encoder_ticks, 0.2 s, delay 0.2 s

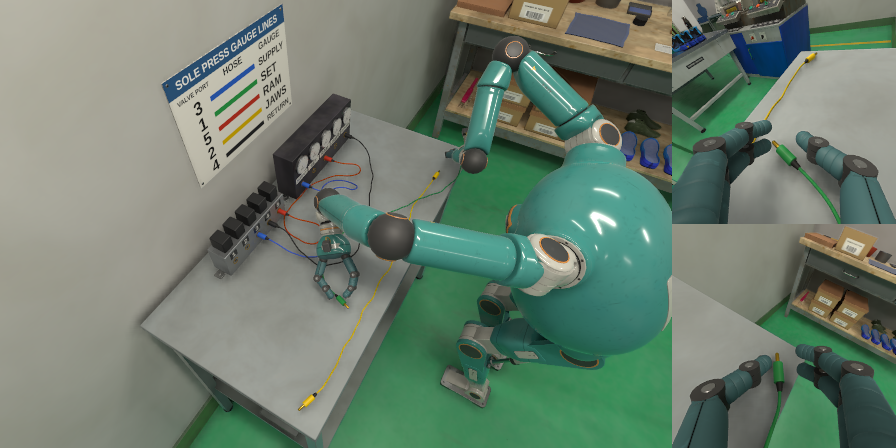R joints 142 43 -124 133 -96 102 67, 416 -256 45, 35 -77 -54, -79 -55 28, 26, tips 0 -22 145, 12 21 146, -12 21 147. L joints 127 63 -124 82 -78 114 56, 452 435 49, -57 63 -53, 82 50 -29, 26, tips 0 22 145, 12 -21 146, -12 -21 146. Torso joints 378. Base. Camera 182 844 945, 35 -51 -78, -82 -57 1
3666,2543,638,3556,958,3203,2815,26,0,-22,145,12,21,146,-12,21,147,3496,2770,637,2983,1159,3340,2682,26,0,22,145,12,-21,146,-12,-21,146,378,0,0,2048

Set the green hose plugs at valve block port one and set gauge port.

3627,2519,626,3546,933,3196,2845,26,0,-23,145,12,21,146,-12,22,147,3441,2743,650,2893,1217,3338,2714,26,0,23,146,12,-21,146,-12,-21,146,378,0,0,2048
